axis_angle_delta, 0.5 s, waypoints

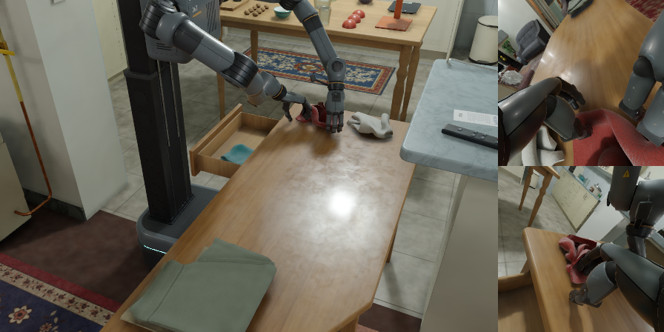R 423 180 744, 15 11 -98, 79 58 18, 42, tips 17 18 124, 26 76 125, 6 77 125, -15 76 121. L 564 153 743, -3 7 -100, -33 94 7, 42, tips 17 -17 124, 26 -76 124, 6 -76 124, -15 -76 121. Base. Camera 883 -1440 1657, -32 76 -57, 93 38 -1

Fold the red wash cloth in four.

right position: -0.1 1.0 -0.4; rotation: -0.07 0.15 -0.99 9.2; gripper: 4.2; thumb: 0.0 0.0 0.0; index: 0.0 0.0 0.0; middle: 0.0 -0.1 -0.1; ring: 0.0 0.0 0.0
left position: 0.0 0.5 -0.3; rotation: 0.76 0.05 0.65 0.5; gripper: 4.2; thumb: 0.0 0.0 0.0; index: 0.0 0.0 0.0; middle: 0.0 0.0 0.0; ring: 0.0 0.0 0.0
base: 0.0 0.0 0.0
